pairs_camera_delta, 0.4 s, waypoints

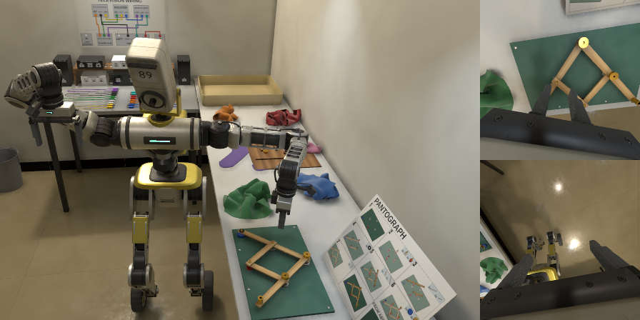R -547 -55 1180, -5 86 51, -100 -1 -7, 110. L 145 211 1339, -5 86 51, -20 49 -85, 33. Base. Camera 999, 5 -86 -51

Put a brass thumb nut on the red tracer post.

R: position x=+0 y=+0 z=+0 | L: position x=-2 y=-27 z=+46 rotation rx=+1.6 ry=-20.1 rz=-11.1 | base forward=+0 left=+0 turn_left=+0.0
